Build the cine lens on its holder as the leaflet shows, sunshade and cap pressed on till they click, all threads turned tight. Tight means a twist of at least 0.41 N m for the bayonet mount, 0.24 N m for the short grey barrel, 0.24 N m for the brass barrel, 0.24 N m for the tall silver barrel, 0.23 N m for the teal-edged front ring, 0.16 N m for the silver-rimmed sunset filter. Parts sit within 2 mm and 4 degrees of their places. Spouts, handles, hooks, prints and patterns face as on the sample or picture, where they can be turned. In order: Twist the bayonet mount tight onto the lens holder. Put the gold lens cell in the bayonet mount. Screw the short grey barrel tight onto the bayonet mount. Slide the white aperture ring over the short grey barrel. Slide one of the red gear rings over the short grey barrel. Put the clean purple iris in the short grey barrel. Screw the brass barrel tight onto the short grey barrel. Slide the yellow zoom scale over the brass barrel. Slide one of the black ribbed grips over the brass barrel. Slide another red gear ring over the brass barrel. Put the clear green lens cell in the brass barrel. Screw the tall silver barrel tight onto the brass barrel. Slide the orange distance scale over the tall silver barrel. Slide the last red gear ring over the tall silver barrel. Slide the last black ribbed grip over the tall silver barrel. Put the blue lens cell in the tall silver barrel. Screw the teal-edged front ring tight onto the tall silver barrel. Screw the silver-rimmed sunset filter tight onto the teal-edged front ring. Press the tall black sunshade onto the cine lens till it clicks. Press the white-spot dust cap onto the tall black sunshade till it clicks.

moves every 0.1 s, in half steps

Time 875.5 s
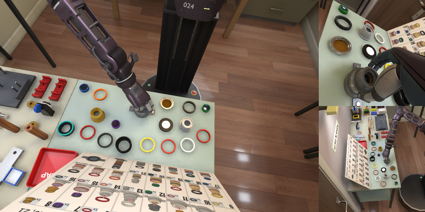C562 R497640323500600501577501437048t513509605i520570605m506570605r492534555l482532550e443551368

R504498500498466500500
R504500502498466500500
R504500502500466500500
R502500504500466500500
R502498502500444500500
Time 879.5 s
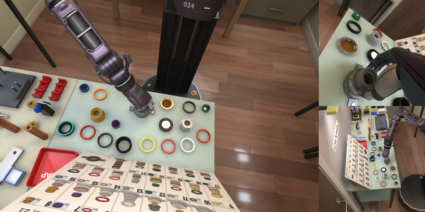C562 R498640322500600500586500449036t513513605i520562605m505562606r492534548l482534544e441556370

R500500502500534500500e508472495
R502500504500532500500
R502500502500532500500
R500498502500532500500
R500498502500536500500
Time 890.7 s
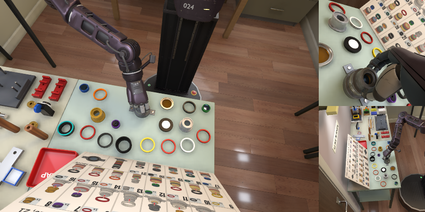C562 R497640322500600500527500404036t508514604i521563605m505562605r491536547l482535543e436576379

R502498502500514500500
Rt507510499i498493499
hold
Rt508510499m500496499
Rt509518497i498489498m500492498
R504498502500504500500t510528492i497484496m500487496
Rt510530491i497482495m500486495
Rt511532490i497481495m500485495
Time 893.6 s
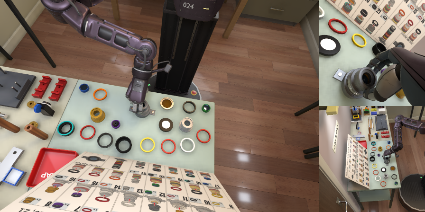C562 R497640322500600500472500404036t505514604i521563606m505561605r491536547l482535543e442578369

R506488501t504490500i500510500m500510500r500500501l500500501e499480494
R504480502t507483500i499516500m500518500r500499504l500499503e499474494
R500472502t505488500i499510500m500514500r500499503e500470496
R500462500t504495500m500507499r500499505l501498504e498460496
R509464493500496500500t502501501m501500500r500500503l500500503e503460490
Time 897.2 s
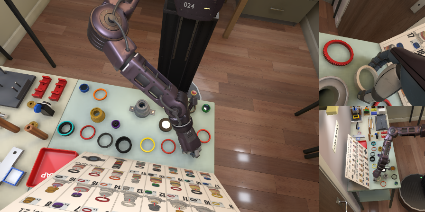C562 R540650289500600500558500419050t512507605i520569605m505571605r491534555l482533550e477575341

Rt501512499i499497500m500496499r500500498l501501498
Rt501518498i499494500m500493499
Rt501516498i499493500r500500497
Rt501516498i499491500m500491499l501500498
R502494502r500500498
R502488502r500500498l500500498
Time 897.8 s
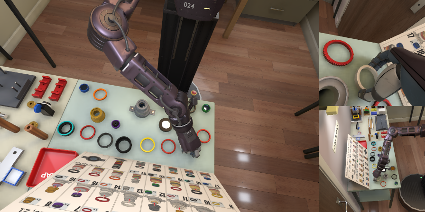C562 R540650289500600500558500419047t513510605i520570606m505570605r492534552l483533547e477575341

R497472506
R486456516r500500498l500500498
R465440530
R445428548r500501498l500501498e425440534
R424428563
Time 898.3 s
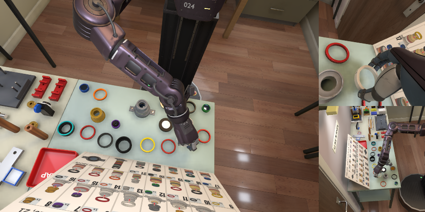C562 R533639293500600500558500419047t513510605i520570606m505570605r492534549l482534545e468567344

R413436574
R404454581t500516498i500492499r500501498l500501499
R401474585
R402494583e416486596
R406506581
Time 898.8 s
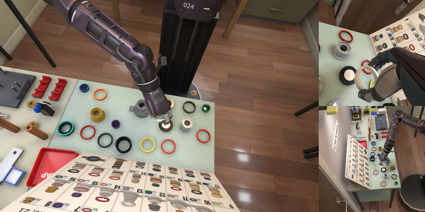C562 R511630312500600499558499419047t512510605i521570605m505570605r492535547l482535543e445559364

R419516569
R441528553
R465528532
R486518516
R498506504
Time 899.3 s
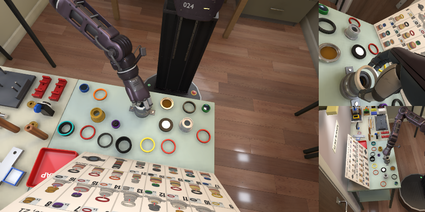C562 R497635323500600500558500419047t512510605i521570605m505570605r492535547l482535543e436561378

hold
hold
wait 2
R502502502
R502506502
R502508502t502516498r500501500
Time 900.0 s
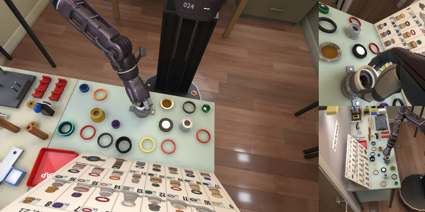C562 R497635323500600500558500419047t512510605i521570605m505570605r492535547l482535543e436562378

R502510500
R502514500
R502518500
R502518502
R502518502
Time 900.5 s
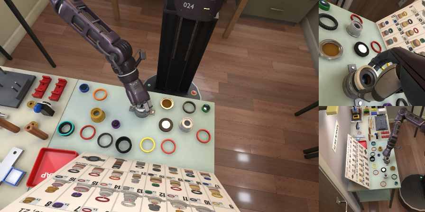C562 R497639323500600500558500419047t513510605i521570605m505570605r492536547l482535543e436564377

R502516502
R502512500
hold
hold
hold
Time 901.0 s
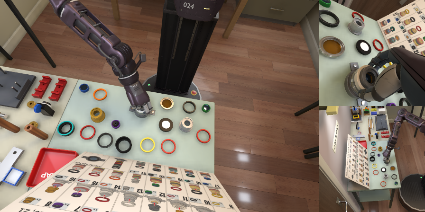C562 R497641323500600500558500419047t513510605i521570605m505570605r492536547l482535543e436566377

R502498502t501512499i499494500m500494499
R502496502t500504500i500498500m500498500
R502494502t500499500i500501500m500501500
R502492500t500497500i500503500m500503500
R502486502t500495500i500505500m500505500
R502478502t500493500i500507500m500507500r500500501l501498502
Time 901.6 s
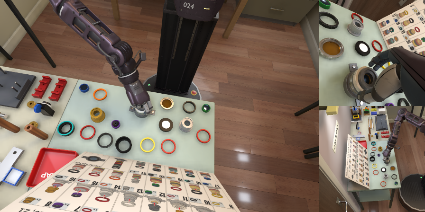C562 R498639323500600500558500419056t513506605i521574605m505574606r492536547l482535543e436565377

R502466502t500495500i500504500m500504500r500498505l500499502
R504460498r500499504l500499505
R514470484i499500500l500500503
R526484465r500498503e517500468
R547494435r500498503l500500501e535500436
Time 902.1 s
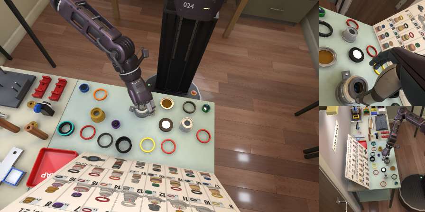C562 R500633319500600500558500419063t513502605i520577605m505577606r492533553l482534547e437561375

R563500413l500500501
R574508399l500500501
R575522397r500501501l501499502
R570542404r500501501
R563558415
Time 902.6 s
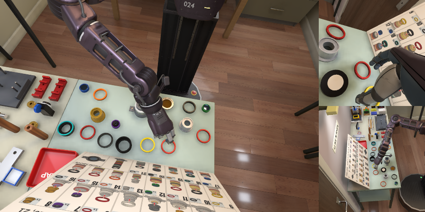C562 R515637297500600501558501419063t513502605i520577605m505577606r492533555l482533550e454564354

R547562436
R532554458e549534469
R514532480
hold
hold
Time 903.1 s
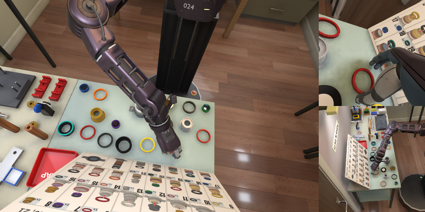C562 R522647288500600500558500419063t513502605i520577605m505577606r492534555l482533550e465571346

R502500502
hold
R502504502
R500510500
R500514500
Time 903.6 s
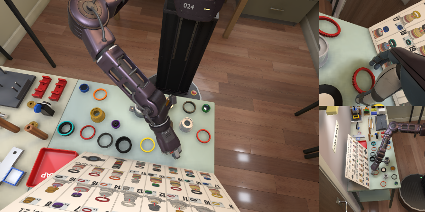C562 R522649287500600500558500419063t513502605i520577605m505577606r492534555l482533550e465572346

R502514502
R502510502
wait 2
R502500502
hold
Rt500504500i500496500m500495500
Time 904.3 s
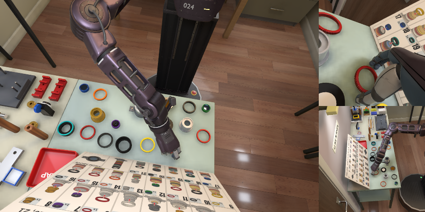C562 R522651288500600500558500419063t513502605i520577605m505577606r492534555l482533550e466573346

hold
R502500502i500496500m500495500
Rt500504500i500496500m500495500
Ri500496500m500495500
Rt500504500i500496500m500495500
Rt500499500i500495500m500495500
Ri500499500m500500499
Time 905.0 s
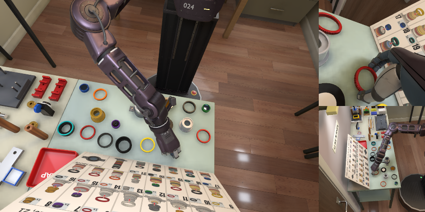C562 R522651288500600500558500419050t513507605i520569606m505569606r492534555l482533550e466573346

Rt500506500i500499500m500498499
Rt501514499i500497500m500496499r500500498l500500498
Rt501517499i500494500m500493499
Rm500492499r500500497
R502496502t501515498i499491499m500490498l501500498
R502488502r500500498
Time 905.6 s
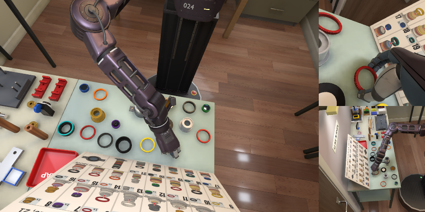C562 R522650288500600500558500419047t513508605i520569606m505568605r492533552l483533547e466573346

R497474506r500500498l501500498
R490458519
R474444541t500516498i500493499m500492498r500500498l500500498
R459430565
R443436585r500500498l500500498
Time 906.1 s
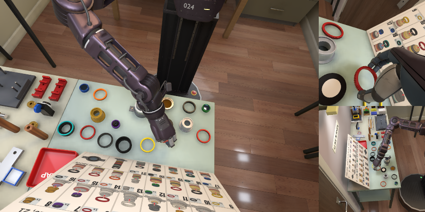C562 R516638296500600499558500419047t513508604i520568605m505567605r492533550l483533545e457567351

R434452598e416462582
R431472604
R431488606
R440502593m500492499r499501499l500501500
R455512569
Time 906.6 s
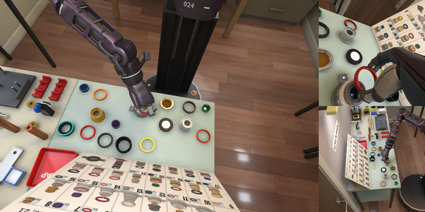C562 R500634319500600499558499419047t512508604i520568605m505567605r492534548l482533544e438562373

R474512541
R490508519
Rt502516498r500501499l500501499
hold
hold
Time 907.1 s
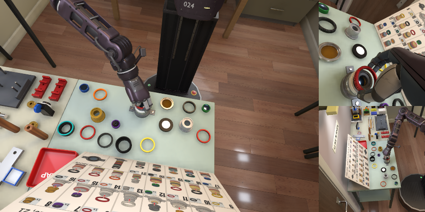C562 R497635323500600500558500419047t513508604i520568605m505568605r492535547l482535543e435563379

R502502498
R502506498
R504508498i499493499r500501500
R502508500
R502508500
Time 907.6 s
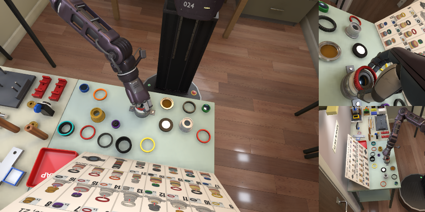C562 R497637322500600500558500419047t513508604i520568605m505568605r492536547l482535543e436564378

R502512500
R502512500
R502508500
R502504502
hold
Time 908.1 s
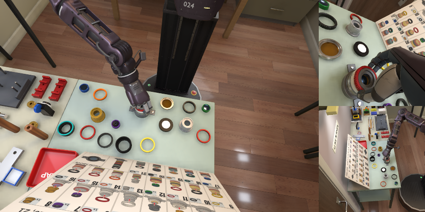C562 R497639322500600500558500419047t514508604i520568605m505568605r492536547l482535543e436566378

hold
hold
R502498500t500508500i499496500m500496499
R502496500t499500500i500499500m500499500
R502494500t500498500i500502500m500502500
R502492502t500496500i500504500m500504500
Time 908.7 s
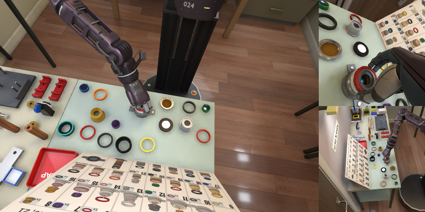C562 R497638322500600500558500419050t513506604i520569605m505568605r492536547l482535543e436565378

R502486502t500493500i500509500m500510500r500500501l500500501
R502480502t500495500i500507500m500508500r500497503l501498502
R502484500t500498500i500504500m500505500r500499505l500498504
Rm500501500r500499503l500499503
Rt499501500r500500502l500500502
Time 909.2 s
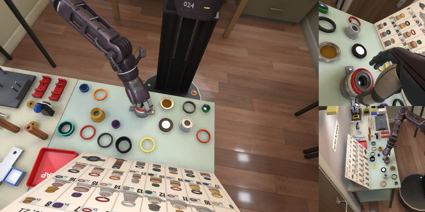C562 R497635322500600500558500419063t513501604i520577605m506577605r492534551l482533546e436564378

Rr500500502l500501503
R502498502
R496494496t500511500i500489500m500488500r500500503l501500503
R481488488t500505500i500497500m500498499
R459490472i500496500m500497500r500500502
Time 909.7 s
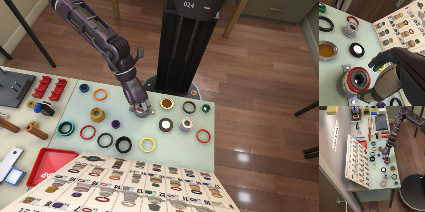C562 R495634321500600500558500419051t513508605i520571605m506572605r492534555l482533550e435563379

R435498459t500504500i500495500m500495500e494492515
R418518449t500504500i500495500m500495500e495508511
R414542445t500504500i500495500m500495500e500524498
R424556452i500499500
R448556467t500508499i499496500m500496499r500500499l500500499
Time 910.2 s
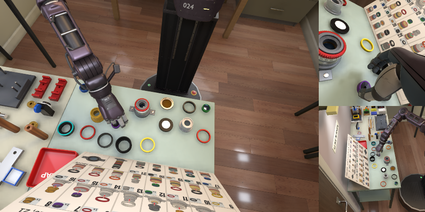C562 R476642309500600500558500419042t513512605i520566605m506566605r492534555l482533550e435565379

R470540483t500502500i500498500m500498500r499500500l500499500
R489520493i499500500m499500500r500500501
Ri500501500m500501500r500500501
R502500502i500501500m500501500
R502500502500500500500t500499500l500501500
hold
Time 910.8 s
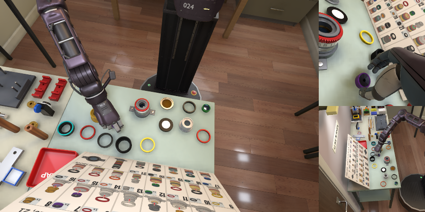C562 R474646307500600500558500419039t512514605i520565605m505565605r492534556l482532550e436568377

hold
R502506502
R502512502
R502516502
R502512500
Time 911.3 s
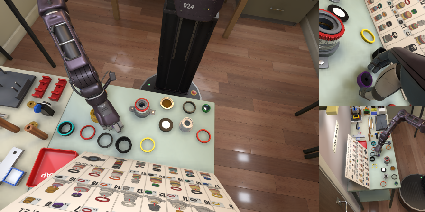C562 R474648307500600500558500419040t512513604i520565605m505566605r492534556l482533550e436569377

hold
hold
hold
R502500502t500505500i500495500m500495500
R502502502
Rt500505500i500495500m500495500
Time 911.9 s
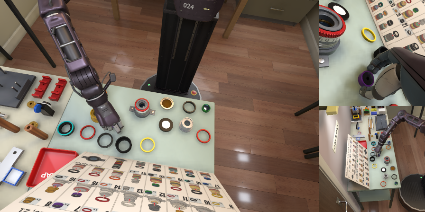C562 R474649307500600500558500419033t512516605i520562605m505562605r492534556l482533550e437570377

Rt500505500i500495500m500495500
Rt500504500i500495500m500495500
Rt500499500i500499500m500495500
Rt500504499i500498499m500499499r500500499
Rt501511498i500496499m500498499r500500498l500500498
Rt502517496i499493498m500496498r500500497
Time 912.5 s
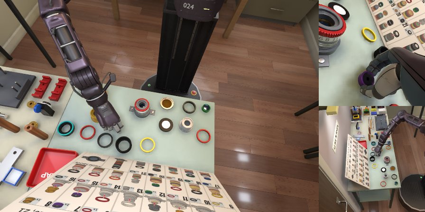C562 R474649307500600500558500419027t512519605i520558605m505558605r492534555l482533550e437570377

Rm500494498l501500498
Rt501515496i499491498m500492498r500500498l501500498
R502494502r500500498
R502486502r500500498l500500498
R509472505r500500498l500500498
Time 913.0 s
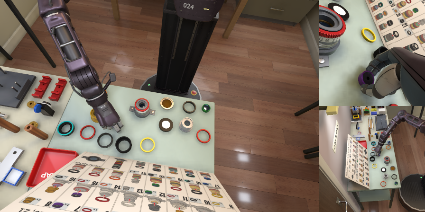C562 R474649307500600500558500419025t513520604i520558605m506558605r492534552l482533547e436570377

R521458512
R541440526r500500498l500500498
R565426541
R582430553
R589448557r500501498l500501499
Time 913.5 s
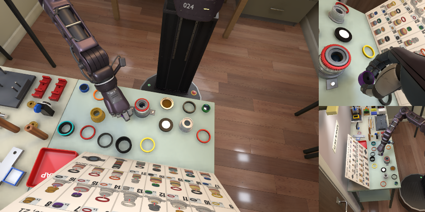C562 R484635314500600500558500419025t512520604i520558605m506558605r492533549l482533544e434563381

R582474551
R562504537
R541516524e505510487
R519512512
R509504505t502515496r500501499l500501499
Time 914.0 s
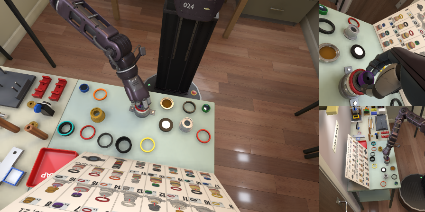C562 R497633323500600500558500419025t512520604i520558605m506558605r492534548l482534544e435565380

hold
hold
R500502500
R500506498
R500510498
